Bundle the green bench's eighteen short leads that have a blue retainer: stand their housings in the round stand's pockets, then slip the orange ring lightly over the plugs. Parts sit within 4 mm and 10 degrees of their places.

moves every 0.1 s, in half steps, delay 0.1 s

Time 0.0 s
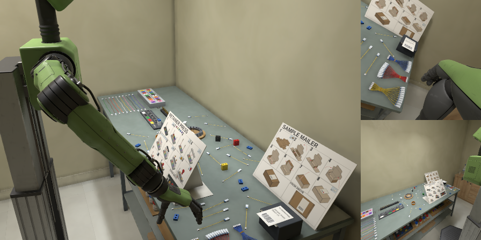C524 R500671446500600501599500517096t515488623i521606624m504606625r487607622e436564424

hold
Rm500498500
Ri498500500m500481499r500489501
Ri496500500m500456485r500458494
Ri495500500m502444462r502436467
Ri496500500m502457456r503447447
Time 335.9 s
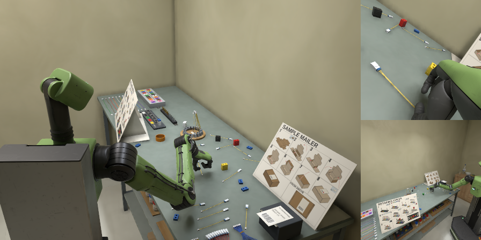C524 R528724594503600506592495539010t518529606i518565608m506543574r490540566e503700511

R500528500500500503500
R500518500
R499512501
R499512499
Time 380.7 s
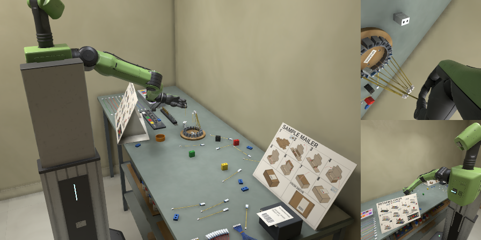C524 R511683703583515446549528583000t517539606i519551608m507543570r490541562e466623651

R518522485
R519518495499502504500
R519514500
R514512503501500504500
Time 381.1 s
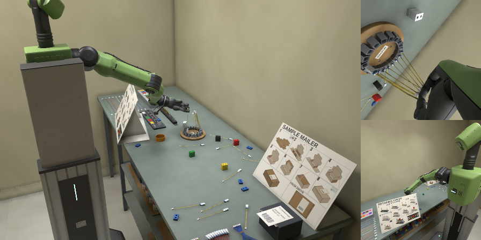C524 R515688700581515444550532581000t517539606i519551608m507543570r490541562e465626649

R510506503
R505502502
R503502501
hold
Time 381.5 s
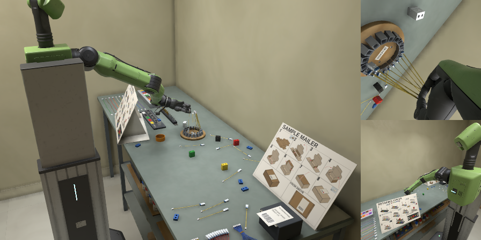C524 R517689700581516444549533581000t517539606i519551608m507543570r490541562e465627649

hold
hold
R499498498
R501498496
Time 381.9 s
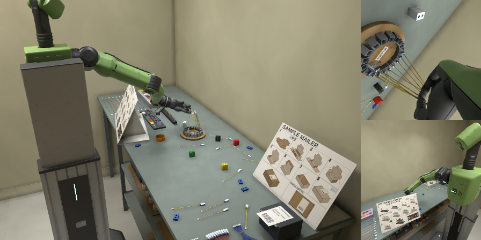C524 R517689700581516444549533581000t517539606i519551608m507543570r490541562e465627649

R502498493
R502496493501500497500
R502496493
R502498493499500498500
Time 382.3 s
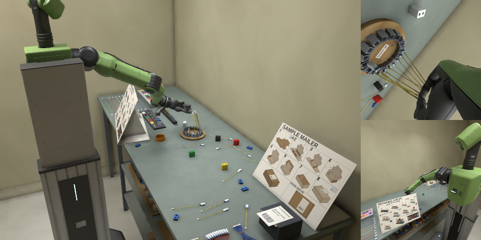C524 R517688699582515444549531581000t517539606i519551608m507543570r490541562e465626649

R500498494
hold
hold
hold
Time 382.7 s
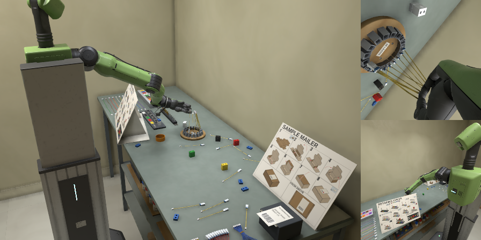C524 R517688698582515444550532581000t517539606i519551608m507543570r490541562e466625648

R501502497
R502504495500498500500
R502504495
R501502497501498502500
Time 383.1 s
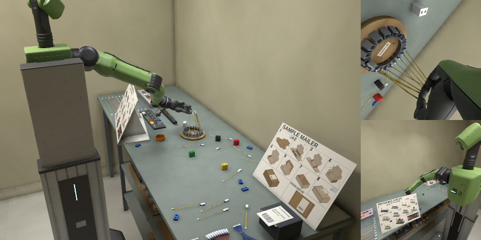C524 R518689697582515445549532581000t517539606i519551608m507543570r490541562e466625648

R501504497
R501506497
R499508498501500502500
R500508500501500502500
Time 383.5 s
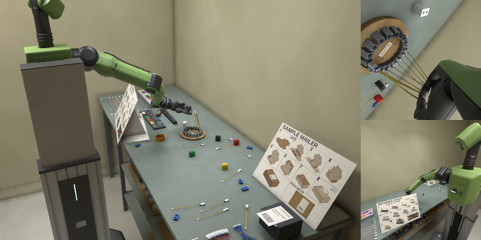C524 R518690697582516445548532582000t517539606i519551608m507543570r490541562e466625647

R502510506501500504500
R502512512502502506500
R500512513502502506500
R501512508499500504500
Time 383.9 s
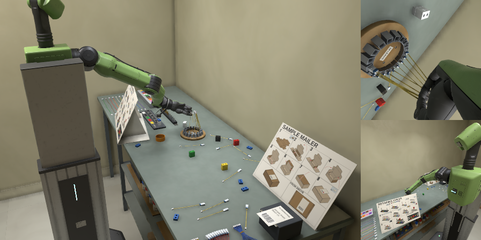C524 R518692698581518445548532582000t517539606i519551608m507543570r490541562e465627648

R499508504499500504500
R497504503
R494502502
R494502502
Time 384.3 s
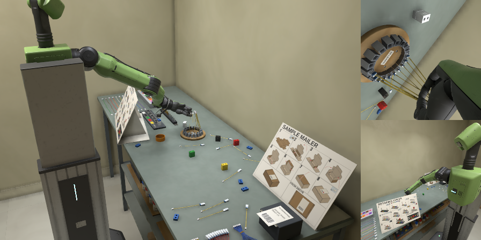C524 R518694699581521445547534581000t517539606i519551608m507543570r490541562e464629649

hold
hold
hold
Rt500501500i500501500m500500502r500499502
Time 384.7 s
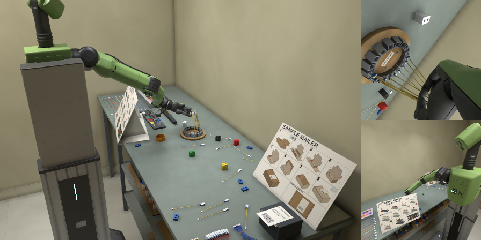C524 R518694699581521445547534581000t517539606i519551608m507543570r490541562e464629649

Rt500499500i500502500r500499503
Rt500491500i499510500m500500502
Rt500490501i498513500m500500502r500500502
hold
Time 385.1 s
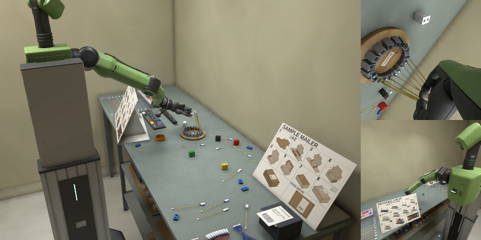C524 R518694700581521445547534581000t517535606i519557608m507543572r490540565e464629649

Rt500497500
hold
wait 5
R494500502500500500500
R484500508501500502500
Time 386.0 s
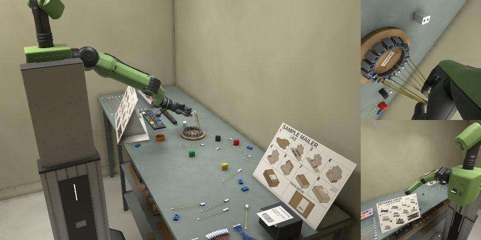C524 R518694699581521445547534581010t517529607i517565608m507543574r490540566e464629649

R480498503
R481498490497502499500
R489496476496506495500
R499492468495508493500
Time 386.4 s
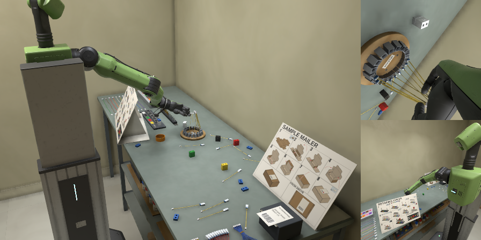C524 R514694700580521444547534581010t517529607i517565608m507543574r490540566e464630648

R505486460491510488500
R508478452490514484500
R508468450489514483500
R505460456489514481500
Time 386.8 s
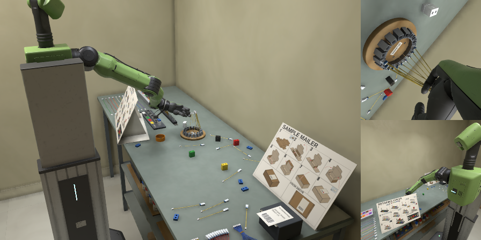C524 R515691691577512437556534575010t517529607i517565608m507543574r490540566e465629646

R504466469492512484500
R502482487
hold
hold
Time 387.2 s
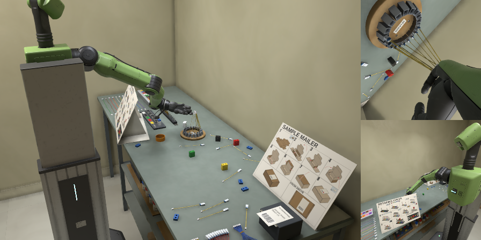C524 R515684684573500431565532569010t517529607i517565608m507543574r490540566e466627646

hold
B499500498
R499500498 B497500492
B495500483
